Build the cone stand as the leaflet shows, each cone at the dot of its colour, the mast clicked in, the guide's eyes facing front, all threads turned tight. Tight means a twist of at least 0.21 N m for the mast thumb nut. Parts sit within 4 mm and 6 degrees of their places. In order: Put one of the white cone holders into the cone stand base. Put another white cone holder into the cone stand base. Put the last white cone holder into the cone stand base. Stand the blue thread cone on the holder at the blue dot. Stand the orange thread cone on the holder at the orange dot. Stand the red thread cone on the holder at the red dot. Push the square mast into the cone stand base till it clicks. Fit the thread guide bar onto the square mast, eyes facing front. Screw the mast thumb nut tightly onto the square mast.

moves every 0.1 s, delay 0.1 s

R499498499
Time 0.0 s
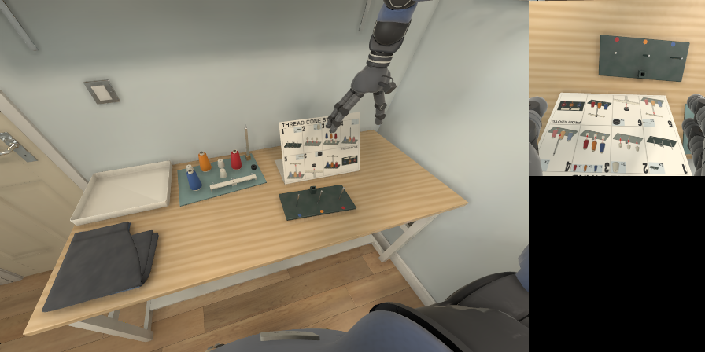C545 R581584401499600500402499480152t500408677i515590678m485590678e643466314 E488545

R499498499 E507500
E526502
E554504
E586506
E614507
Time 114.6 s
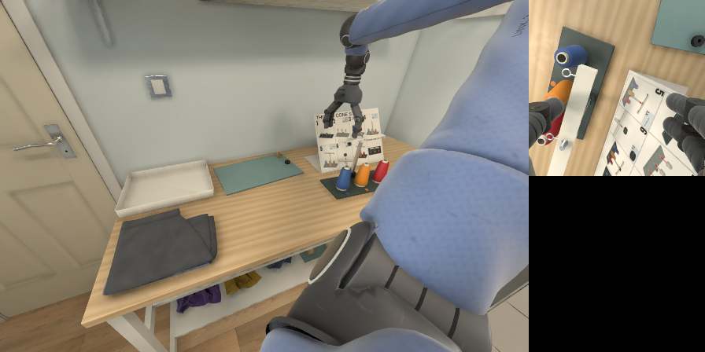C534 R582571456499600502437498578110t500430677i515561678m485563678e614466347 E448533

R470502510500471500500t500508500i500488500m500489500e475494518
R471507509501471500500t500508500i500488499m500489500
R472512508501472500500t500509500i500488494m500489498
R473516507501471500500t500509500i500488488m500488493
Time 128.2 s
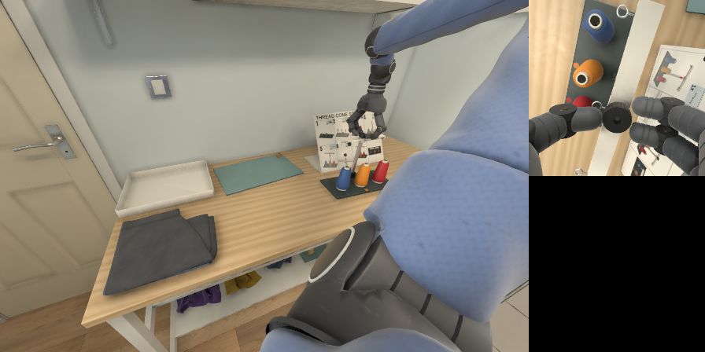C534 R609579449501600500436500576028t500474658i515524660m485524660e617464338 E448533

R501498499500447501500
R500498499500447501500t500501500
R500499499501446500500e477485504
R500498499501446500500
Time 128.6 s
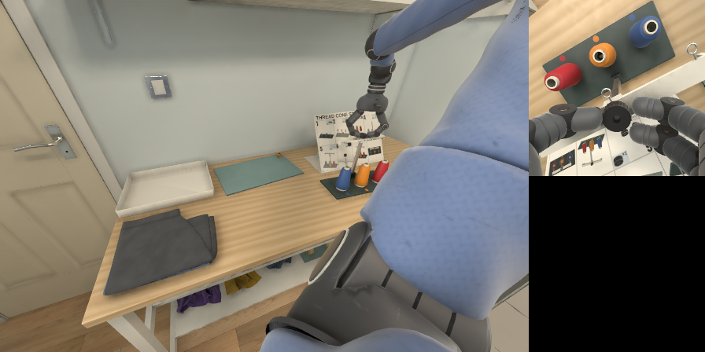C534 R609579449500600500400500507028t500474659i515524660m485524660e607456338 E448533

R500497498501447500500
R500497499501447500500
R501498499500446500500e473489508
R500498498500447500500
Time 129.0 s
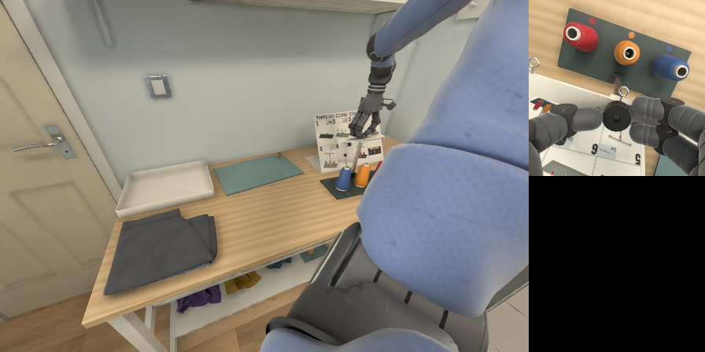C533 R609579449500600500427501432027t500474659i515524660m485524660e596449339 E448533

R499498498500447501500
R500498498501450501500
R501498498501452500500e484498508
R501498499501453500500e493501507
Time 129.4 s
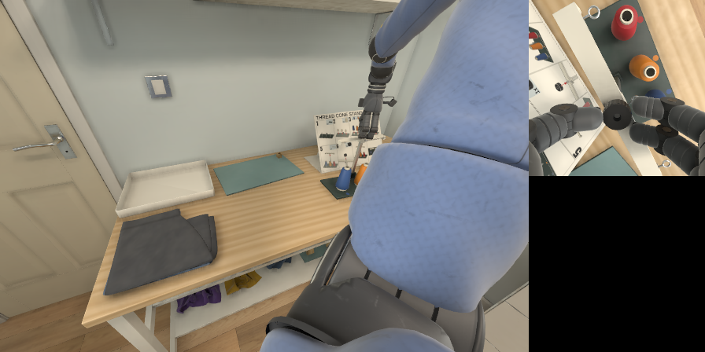C534 R609579449500600500495500400027t500474659i515524660m485524660e586444340 E448533

R500498499500453500500e501504506
R500499498500453500500e504505506
R500499498500453500500e503504505
R500498499500453500500e502504506
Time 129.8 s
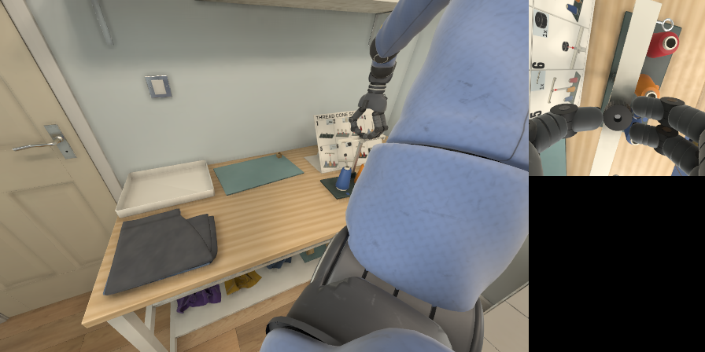C534 R609579449500600500561500421027t500474659i515524660m485524660e585444341 E448533

R500498499500454500500e502504506
R500498498500454500500e503505505
R500498498500453500500e503505505
R500498498500453500500e502504506
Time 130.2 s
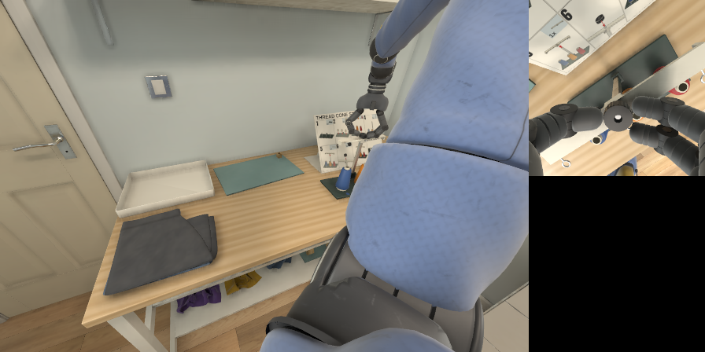C534 R609579449500600500598500479027t500474659i515524660m485524660e585444340 E448533

R500498498500465500500e502504506
R500498499500484500500
hold
hold
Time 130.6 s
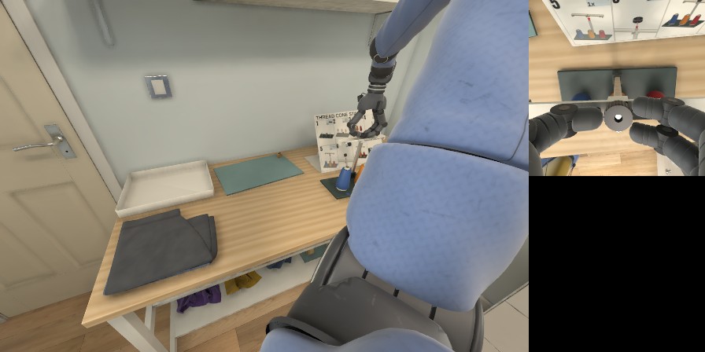C533 R609579449500600500598500520027t500474659i515524660m485524660e585444341 E448533

R500499498i500499500m500499500
Rt500505500i500495500m500495500
R501499498500501500500
Ri500495500m500495500
